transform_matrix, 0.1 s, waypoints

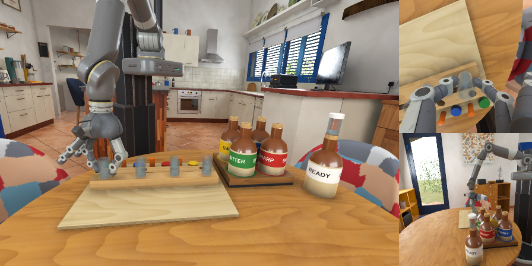R 383 -446 77, -3 -1 -100, -91 -42 3, 29, tips 0 -27 176, 30 125 157, 0 25 178, -30 125 157. Camera 936 -707 348, -58 77 -26, 79 61 5
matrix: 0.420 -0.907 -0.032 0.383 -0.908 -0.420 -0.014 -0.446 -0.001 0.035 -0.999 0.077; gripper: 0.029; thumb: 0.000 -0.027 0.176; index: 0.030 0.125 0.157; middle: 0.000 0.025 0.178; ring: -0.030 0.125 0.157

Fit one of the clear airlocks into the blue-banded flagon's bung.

matrix: 0.418 -0.908 -0.030 0.383 -0.908 -0.418 -0.012 -0.446 -0.002 0.032 -0.999 0.077; gripper: 0.013; thumb: 0.000 -0.017 0.172; index: 0.030 0.118 0.163; middle: 0.000 0.009 0.172; ring: -0.030 0.118 0.163
